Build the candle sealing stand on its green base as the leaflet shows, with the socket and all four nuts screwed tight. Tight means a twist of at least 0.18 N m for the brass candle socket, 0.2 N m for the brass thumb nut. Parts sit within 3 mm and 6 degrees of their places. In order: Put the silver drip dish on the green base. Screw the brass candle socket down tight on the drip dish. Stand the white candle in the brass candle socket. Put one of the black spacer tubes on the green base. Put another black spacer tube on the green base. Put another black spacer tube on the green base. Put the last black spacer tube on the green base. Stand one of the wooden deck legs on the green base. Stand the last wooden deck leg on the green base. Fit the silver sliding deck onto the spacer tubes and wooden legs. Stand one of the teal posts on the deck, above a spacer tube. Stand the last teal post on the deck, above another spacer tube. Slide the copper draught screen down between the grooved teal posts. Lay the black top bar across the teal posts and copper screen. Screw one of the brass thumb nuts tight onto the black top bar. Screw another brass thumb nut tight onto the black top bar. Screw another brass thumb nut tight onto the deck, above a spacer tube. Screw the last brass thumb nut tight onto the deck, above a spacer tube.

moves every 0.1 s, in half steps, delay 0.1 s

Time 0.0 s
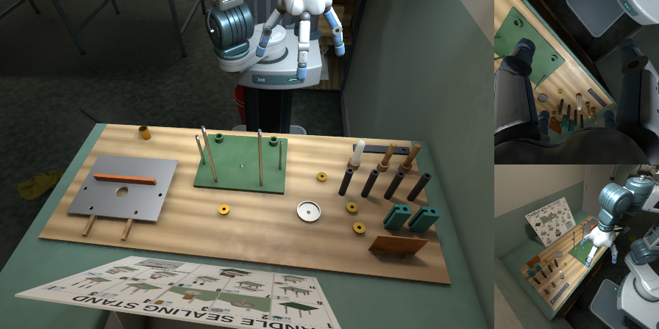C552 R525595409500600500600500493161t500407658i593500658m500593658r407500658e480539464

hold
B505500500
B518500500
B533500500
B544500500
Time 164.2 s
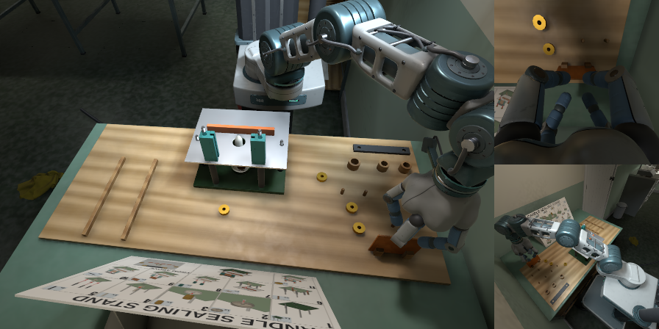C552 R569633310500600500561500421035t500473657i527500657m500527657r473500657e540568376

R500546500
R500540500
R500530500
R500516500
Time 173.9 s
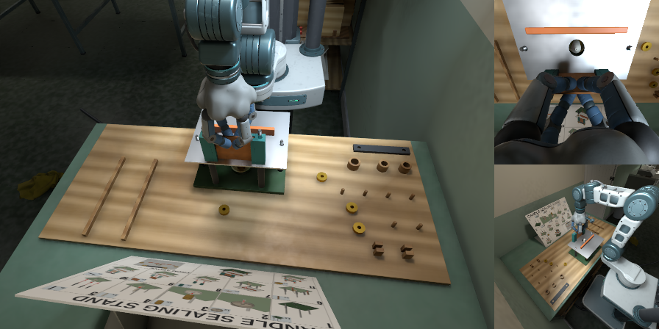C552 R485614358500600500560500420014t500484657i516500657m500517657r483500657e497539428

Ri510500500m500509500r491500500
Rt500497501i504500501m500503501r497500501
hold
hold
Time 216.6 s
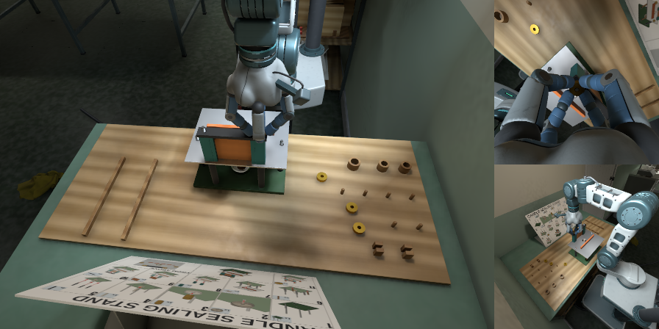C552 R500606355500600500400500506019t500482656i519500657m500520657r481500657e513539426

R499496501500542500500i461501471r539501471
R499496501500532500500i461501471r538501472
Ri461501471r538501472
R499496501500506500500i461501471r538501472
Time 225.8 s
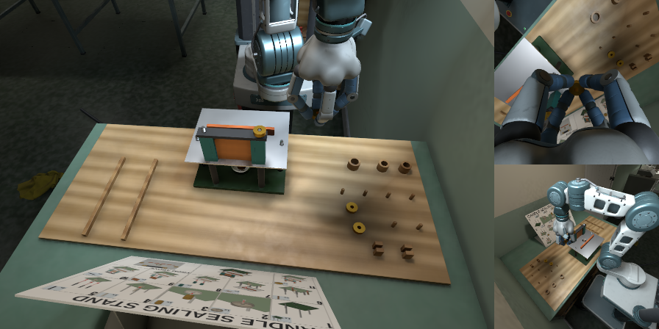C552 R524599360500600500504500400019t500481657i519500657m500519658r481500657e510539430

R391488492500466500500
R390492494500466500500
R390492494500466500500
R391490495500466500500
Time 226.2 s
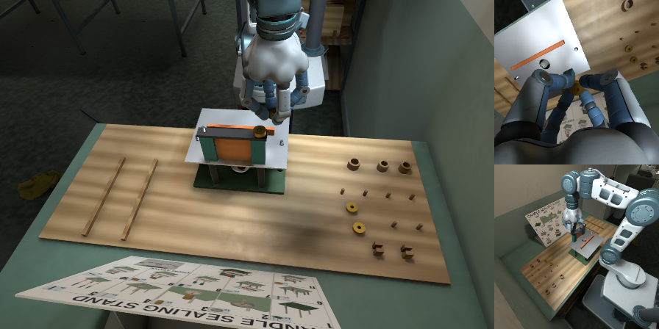C552 R501597359500600500528500404019t500481657i519500657m500519658r481500657e502539430

R393488494501464501500i479501489m499477487r519501490
R393490494501464501500i479501488m499477487r519501490
R394492495500466500500i479501488m499477487r519501490
R403494496499470501500i479501488m499478487r519501490e456500492
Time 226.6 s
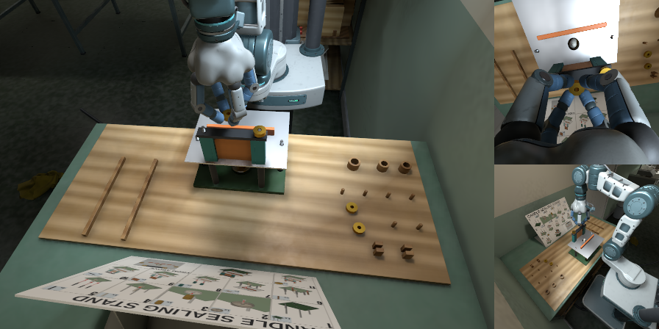C552 R479596357500600501552500414019t500481657i519500657m500519658r481500657e493539427

R431508497499478501500i479501488m499478487r519501490e469500499
R466520499500488500500i479502489m499478488r518502490
R490516498i479502489m499478488r518502490
Ri479502489m499478488r518502490
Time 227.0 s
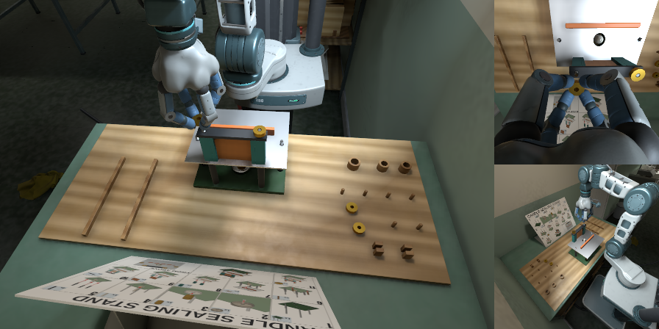C552 R469599357500600500561500420019t500481657i519500657m500519658r481500657e488539426

Ri479502489m499478488r518502491
Ri479502489m499478488r518502491
Ri479502489m499478488r518502491
Ri479502489m499478488r518502491
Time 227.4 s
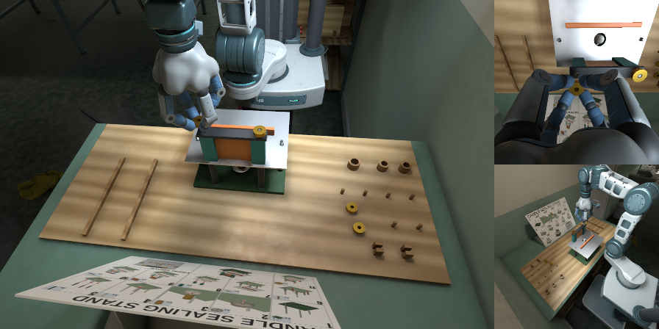C552 R469599357500600500560500420019t500481657i519500657m500519658r481500657e488539426

R501500501i479502488m499478487r518502490
R501502504i479502488m499478487r518502490
R501506507i479502489m499478488r518502491
R501508510i479502489m499478488r518502491
R501508510i479502489m499478488r518502491
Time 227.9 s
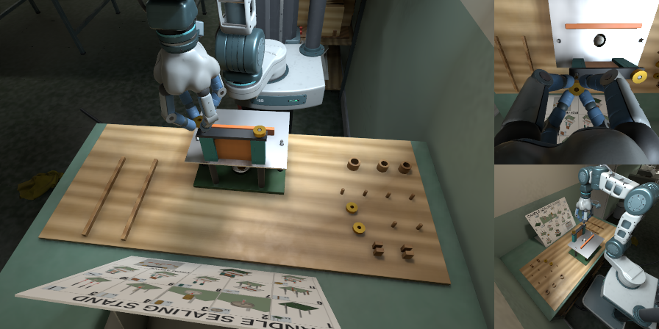C552 R470599357500600500560500420019t500481657i519500657m500519657r481500657e488539427

R500508508i479502489m499478488r518502491
R500508506i479502489m498478488r518502491
R500510503i479502489m498478488r518502491
R500510500i479502489m498478488r518502491
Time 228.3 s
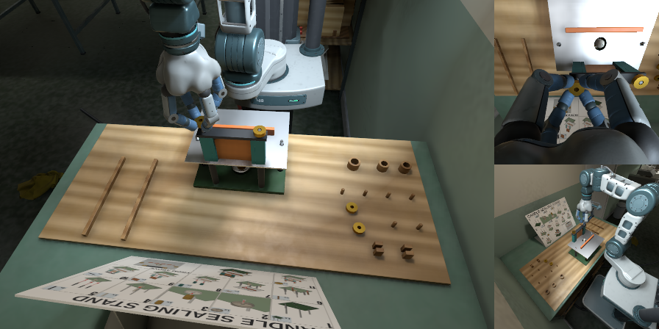C552 R470601359500600500560500420019t500481657i519500657m500519657r481500657e489539429

R500512500i479502489m498478488r518502491
R500512500i479502489m498478488r518502491
R500498500i479502489m498478488r518502491
Ri479502489m498478488r518503491
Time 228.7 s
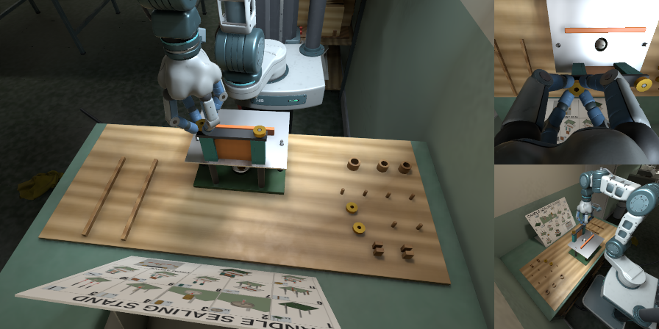C552 R470604359500600500560500420019t500481657i519500657m500519657r481500657e489539429

Ri479503489m498478488r518503491
Ri479503489m498478488r518503491
Ri479503489m498478488r518503491
Ri479503489m498478488r518503491
Ri479503489m498478488r518503491
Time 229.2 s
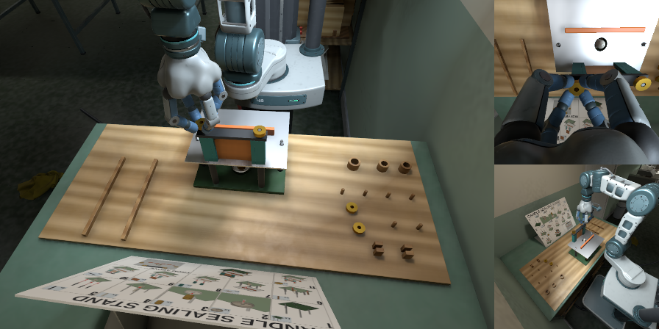C552 R470603359500600500560500420019t500481657i519500657m500519657r481500657e489539429

R500502500i479503489m498478488r518503491
Ri479503489m498478488r518503491
R500504500i479503489m498478488r518503491
R500504500i479503489m498478488r518503491
R500504500i479503489m498478488r518503491
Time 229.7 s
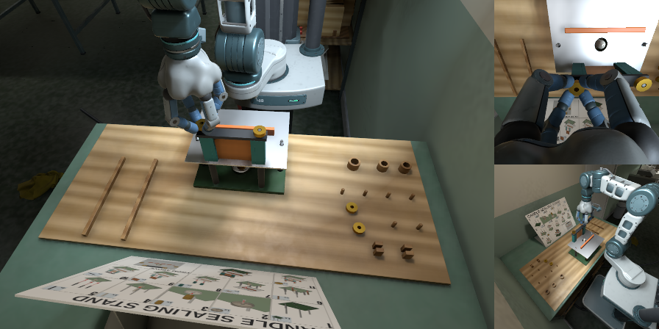C552 R470603359500600500560500420019t500481657i519500657m500519657r481500657e489539429

R500504500i479503489m498478488r518503491
R500504500i479503489m498478488r518503491
R500504500i479503489m498478488r518503491
Ri479503489m498478488r518503491
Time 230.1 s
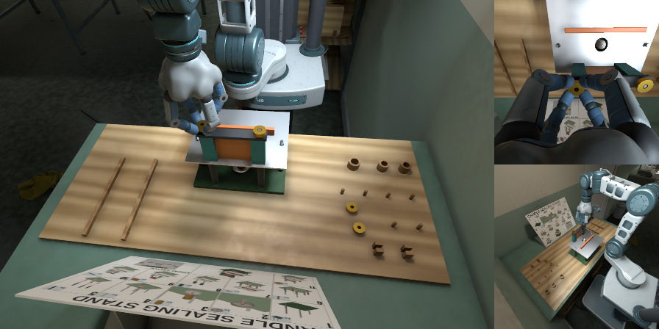C552 R470604359500600500560500420019t500481657i519500657m500519657r481500657e489539429

R500502500i479503489m498478488r518503491
R499502499i479503488m498478487r518503490
R499504499i479503488m498478487r518503490
R499506499i479503488m498478488r518503491
Ri479503488m498478488r518503491
R499504499i479503488m498478488r518503491
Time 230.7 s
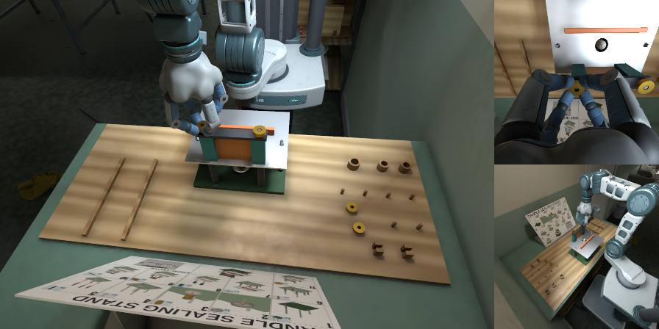C552 R470605359500600500560500420019t500481657i519500657m500519657r481500657e489539429

Ri479503488m498478488r518503491
R500504500i479503488m498478488r518503491
Ri479503488m498478488r518503491
Ri479503489m498478488r518503491
R500502500i479503489m498478488r518503491
Ri479503489m498478488r518503491
R499500499i479503489m498478488r518503491
Ri479503489m498478488r518503491
R497498500i479503488m498478488r518503491
R499496501i479503488m498478488r518503491
R500498500i479503488m498478488r518503491
R500500500i479503489m498478488r518503491
R500504500i479503489m497478488r518503491
R500506500i479503489m497478488r518503491
R500506500i479503489m497478488r518503491
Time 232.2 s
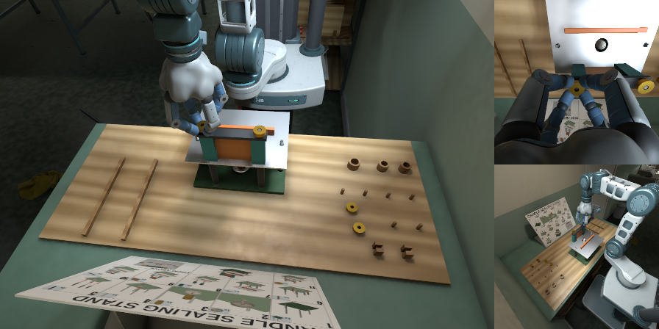C552 R470605359500600500560500420019t500481657i519500657m500519657r481500657e489539429

Ri479503489m497478488r518503491
R501504501i479503489m497478488r518503491
R503502500i479503489m497478488r518504491
Ri479503489m497478488r518504491
R501500499i479504489m497478488r518504491
R503498497i480504489m497478488r518504491
Ri479504488m497477487r518504490
R502496496i479504489m497476487r518504491
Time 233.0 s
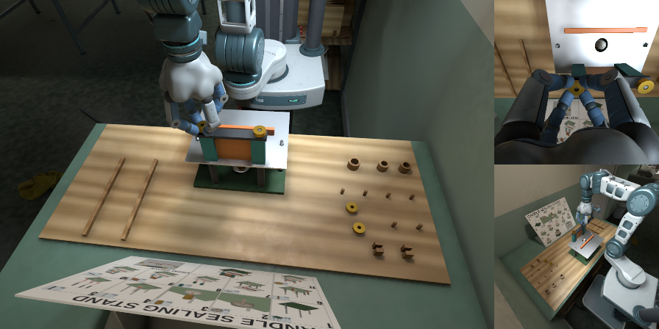C552 R470605359500600500560500420019t500481657i519500657m500519657r481500657e489539429

R500496497i479504489m497477487r518504491
R499498499499500501500i479504488m497477487r518504490
R499502499i479504488m497478488r518504490
R499504499i479504488m497478488r518504490
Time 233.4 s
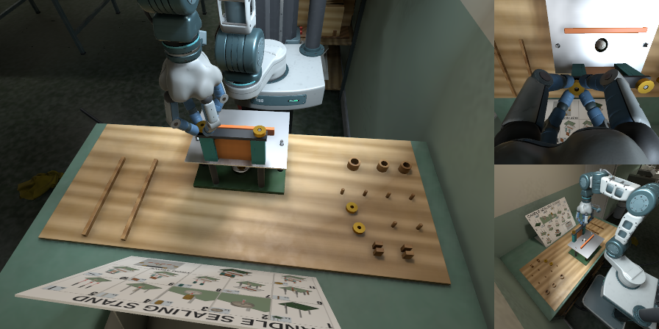C552 R470604359500600500560500420019t500481657i519500657m500519657r481500657e489539429

R500506500i479504488m497478488r518504491
Rt499513493i479504488m497478488r518504491
R499506496t499513493i480504489m497478488r518504491
R497504497i480504489m497478488r518504491
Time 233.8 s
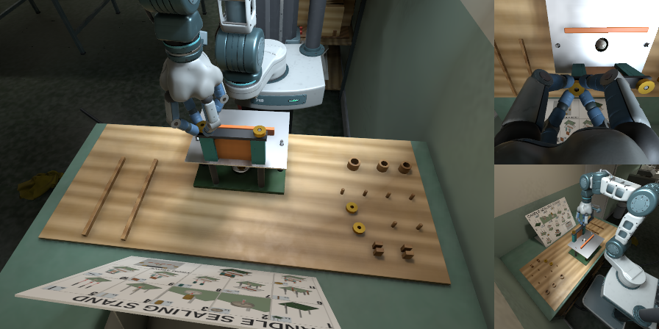C552 R470605359500600500560500420019t500481657i519500657m500519657r481500657e489539429

R496502498t499513494i479504489m497478488r518504491
R499502499t499513494i479504489m497478488r518504491
Rt499513494i479504489m497478488r518504491
R500504500t499513494i479504489m497478488r518504491
Rt499513494i479504489m497478488r518504491
R499506499t499513494i479504489m497478488r518504491
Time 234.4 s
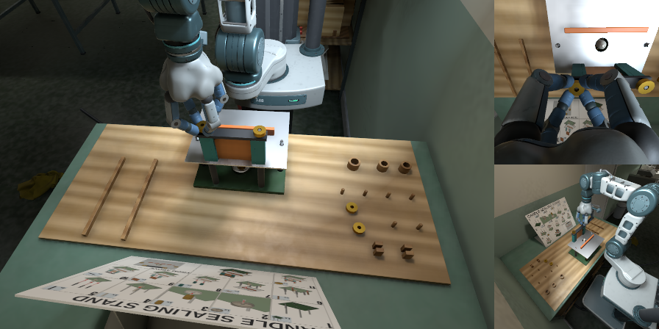C552 R470605359500600500560500420019t500481657i519500657m500519657r481500657e489539429

R497504500t499513494i479504489m497478488r518504491
R496502501t499513494i479504489m497478488r518504491
Rt499513494i479504489m497478488r518504491
R494500503t499513494i479504489m497478488r518504491
R497498503t499513494i479504489m497478488r518504491
R499500501t499513494i479504489m497478488r518504491
R500502503t499513494i479504489m497478488r518504491
R500504503t499513494i479504489m497478488r518504491
R499506501t499513494i479504489m497478488r518504491
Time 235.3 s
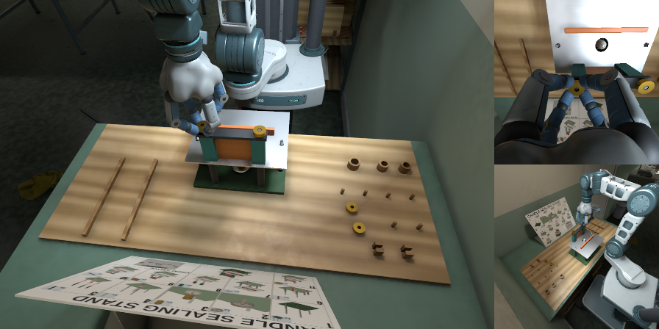C552 R470605360500600500560500420019t500481657i519500657m500519657r481500657e489539429

Rt499513494i480504489m497478488r518504491
R498506504t499513494i480504489m497478488r518504491
R500502506t499513494i480504489m497478488r518504491
R500502503t499513494i480504489m497478488r518504491
R499502501t499513494i480504489m497478488r519504490
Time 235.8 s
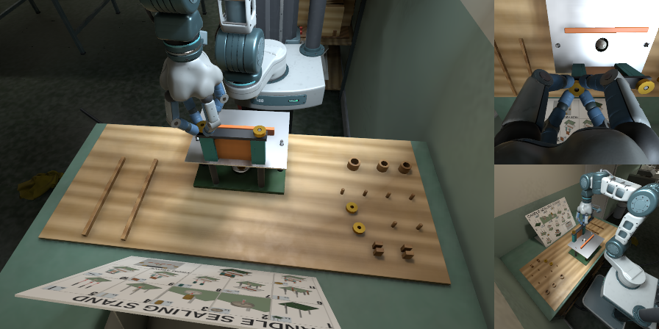C552 R470605360500600499560500420019t500481657i519500657m500519658r481500657e489539430

R499504501t499513494i480504489m497478488r519504490
Rt499513494i480504489m497478488r519504491
R499506501t499513494i480504489m497478488r519504491
Rt499513494i480504489m497478488r519504490
R503502503t499513494i480504489m497478488r518504490
Rt499513494i480504489m497478488r518504490
R500504503t499513494i480504489m497478488r518504491
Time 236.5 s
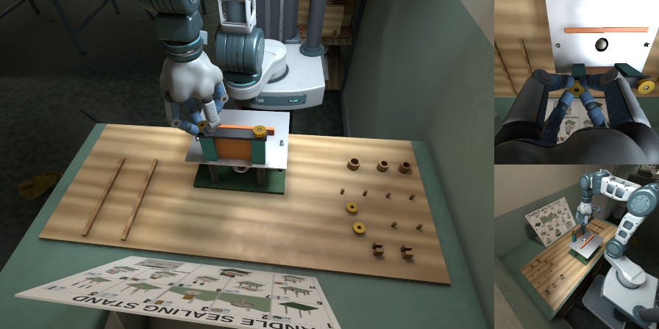C552 R470605360500600499560500420019t500481657i519500657m500519657r481500657e489539430

Rt499513494i480504489m497478488r518504491
R501506501t499513494i480504489m496478488r519504490
Rt499513494i480504489m496478488r519504490
R501504501t499513494i480504489m496478488r518505491
R504502502t499513494i480504489m496478488r518505491
R503502500t499513494i480505489m496478488r518505490
Rt499513494i480505489m496477488r518505491
R503504500t499513494i480505489m496477487r519505490
R501506501i480505489m496477487r518505490
Rt499513494i480505489m496478488r518505491
R504504499t499513494i480505489m496478488r518505491
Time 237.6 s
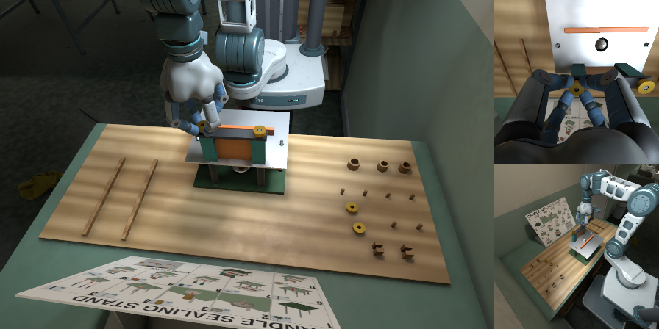C552 R470605359500600499560500420019t500481657i519500657m500519657r481500657e489539430

R501502499t499513494i481505489m496478488r518505491
Ri481505489m496477487r518505490
Rt499513494i481505490m496477488r519505490
R501504499t499513494i481505490m496477488r519505490
R500506500t499513494i481505490m496478488r519505491
R501506499t499513494i481505490m496478488r518505491
R503502497t499513494i481505490m496478488r518505491
R503502494t499513494i481505490m496478488r519505491
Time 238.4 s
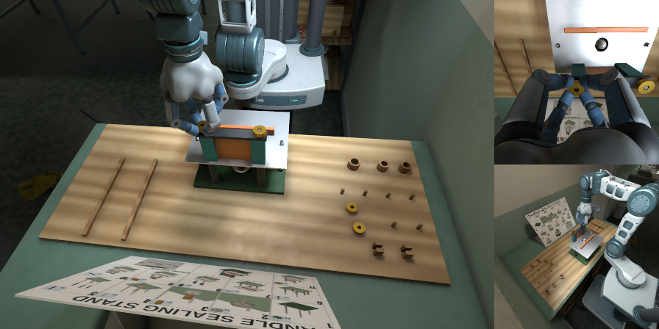C552 R470605359500600500560500420019t500481657i519500657m500519657r481500657e489539429

R503502494t499513494i481505490m496478488r519505490
R502498493t499513494i481505490m496477487r519505490
R500500497t499513494i481505490m496477487r519505490
R500502500t499513493i480505489m496476486r519505490
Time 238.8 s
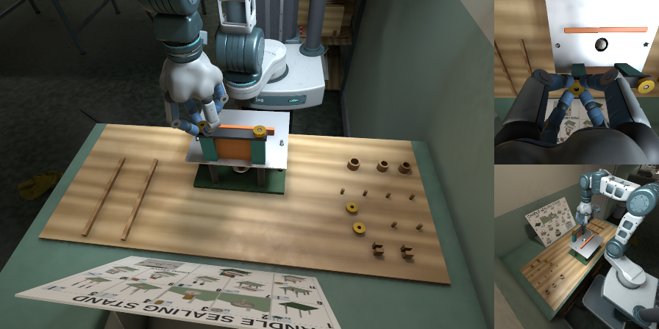C552 R470604359500600500560500420019t500480657i519500657m500518657r481500657e489539429

Rt499513493i480505489m496478488r519505490
R500504497t499513493i480505489m496478488r518505490
R500506497t499513494i480505489m496478488r518505490
Rt499513494i481505490m496478488r518505491
R501504499t499513494i480505489m496478488r517505491
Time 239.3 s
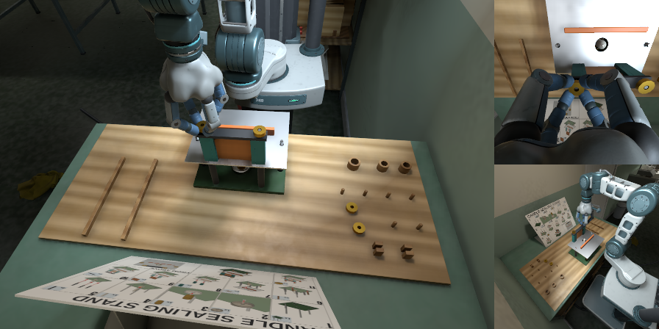C552 R470605359500600500560500420019t500481657i519500657m500519657r481500657e489539429

Rt499513494i480505489m496478488r517505491
R500504500t499513494i481505489m496478488r517505491
Rt499513494i481505490m496478488r518505491
Rt499513494i481505490m496478488r518505491
R500502497t499513494i481505490m496478488r518505491
R496500496t499513494i481505490m496478488r518505491
Rt499513494i481505490m496478488r519505491
R496498496t499513494i480505489m496478488r519505490
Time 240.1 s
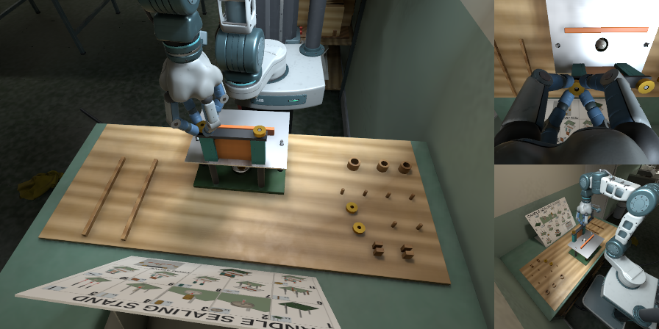C552 R470605359500600500560500420019t500481657i519500657m500519657r481500657e489539429

Rt499513494i480505489m496478488r518505490
R499500499t499513494i480505489m496478488r518505490
R500502500t499513494i480505489m496478488r518505490
Rt499513494i480505489m496478488r518505491
R499504499t499513494i480505489m496478488r517505491
R497506500t499513494i480505490m496478488r517505491
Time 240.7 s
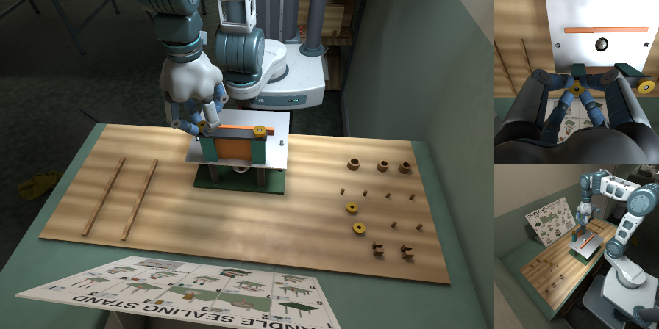C552 R470605359500600500560500420019t500481657i519500657m500519657r481500657e489539429

R497504497t499513494i480505490m496478488r518505491
Rt499513494i480505490m496478488r518505491
R499504499t499513494i480505489m496478488r518505490
Rt499513494i480505489m496478488r518505490
R500504500t499513494i480505489m496478488r518505491
Rt499513494i480505489m496478488r517505491
R499502499t499513494i480505490m496478488r516505492
R494500500t499513494i480505490m496478488r517505492
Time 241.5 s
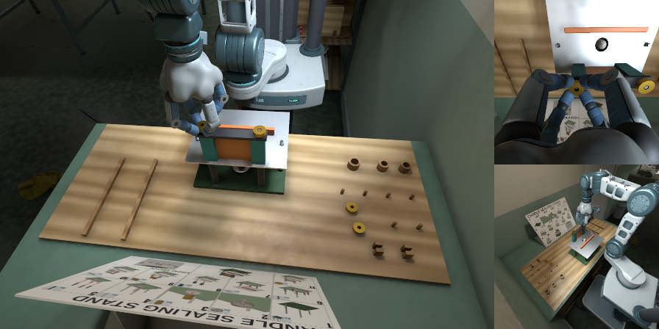C552 R470605359500600500560500420019t500481657i519500657m500519657r481500657e489539429

Rt499513494i480505490m496478488r518505491
R493498501t499513494i480505489m496478488r518505490
R494498500t499513494i480505489m496478488r518505490
R497500500t499513494i480505489m496478488r518505490
R499502501t499513494i480505489m496478488r518505491
Rt499513494i480505489m496478488r518505491
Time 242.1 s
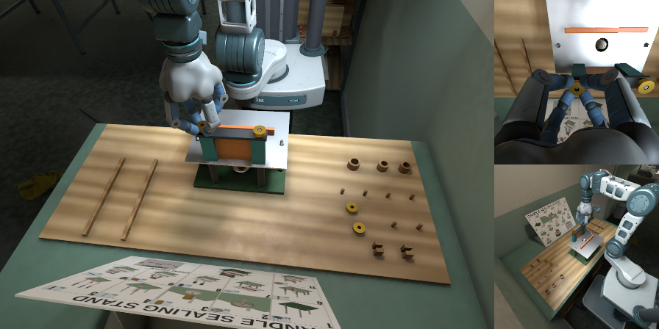C552 R470605359500600500560500420019t500481657i519500657m500519658r481500657e489539429

R499504501t499513494i480505489m496478488r517505491
R499506501t499513494i480505490m496478488r518505491
R496504501t499513494i480505490m496478488r518505491
R494504503t499513494i480505489m496478488r517505491
R494500505t499513494i480505489m496478488r518505490
R497500503t499512494i480505489m496478488r518505490
R500502503t499512494i480505489m496477487r518505490
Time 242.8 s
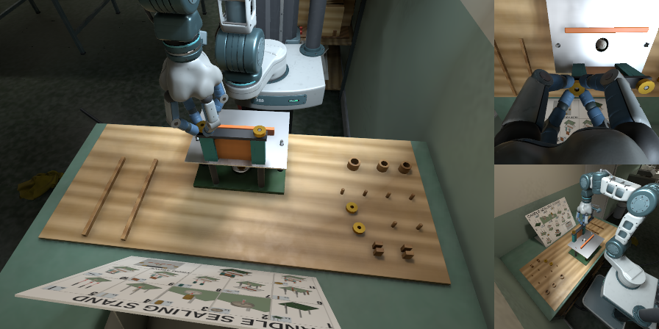C552 R470605360500600499561500420019t500481657i519500657m500519658r481500657e489539430

R500504503t499512494i480505489m496477488r518505491
Rt499512494i480505489m496477487r517505491
R499506501t499512494i480505489m496478487r517505491
R498504504t499512494i481505490m496477488r517505491
R498502507t499512494i481505490m496478488r518505491
R498502504t499512494i481505490m496478488r518505491
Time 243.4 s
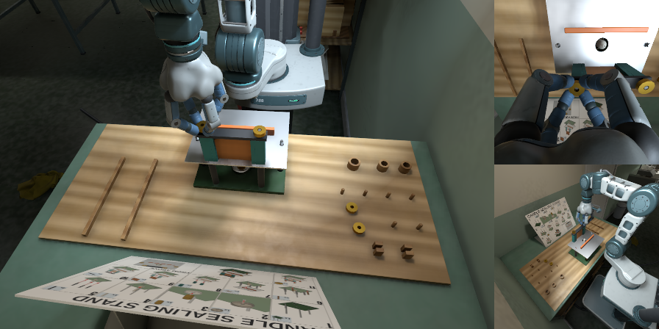C552 R470605360500600499560500420019t500481657i519500657m500519658r481500657e489539430

R500502503t499512494i481506490m496477488r518505491
R501504501t499512494i481506489m496477487r518505490
Rt499512494i481506489m496477487r518505490
R500506503t499512494i481506490m496478488r518505491
R500504503t499512494i481506490m496478488r517505491
R503502506t499512494i481506490m496478488r517505491
R500502503t499512494i481506490m496478488r517505491
Rt499512494i481506490m496478488r518505491
